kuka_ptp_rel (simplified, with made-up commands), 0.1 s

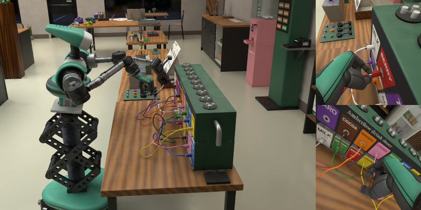R joints 90 83 -61 122 72 -83 48, 472 -330 268, 2 0 -100, 98 -17 2, 13, tips 15 27 124, 15 67 126, 6 43 74, -10 40 66, -22 39 59. L joints 103 -7 -92 46 58 -99 156, 663 -12 208, 54 -15 -83, 5 -98 21, 0, tips 11 -42 123, 15 -59 126, 6 -46 63, -10 -42 56, -22 -42 51. Torso joints 227. Base. Camera 309 -2096 875, 12 93 -36, 99 -13 -2

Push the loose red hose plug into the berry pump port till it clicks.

R: PTP_REL {A1 0.03, A2 0.18, A3 0.05, A4 0.20, A5 0.08, A6 0.01, A7 0.04}
R: GRIP(13.6)
L: PTP_REL {A1 0.19, A2 0.24, A3 0.13, A4 0.49, A5 0.02, A6 -0.27, A7 0.11}
SET_base({forward 0.3, left -0.1, turn_left 0.00})
